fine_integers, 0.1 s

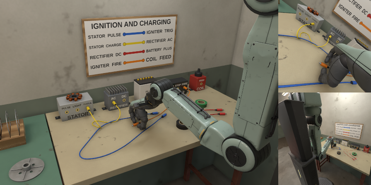R 532 77 -2, 4 5 -100, 100 -2 3, 12, tips 22 35 129, 23 78 131, 8 53 90, -13 48 79. Base. Camera -225 502 562, 79 -45 -42, -49 -87 1
53173,7723,-242,-22371,-21854,-975,1192,2250,3459,12854,2343,7832,13078,834,5290,8957,-1323,4837,7944,0,0,0

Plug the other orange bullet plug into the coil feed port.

53132,7678,-373,-22370,-21856,-973,1121,2208,3621,12857,2342,7638,13085,834,5292,8969,-1326,4836,7954,1,0,2
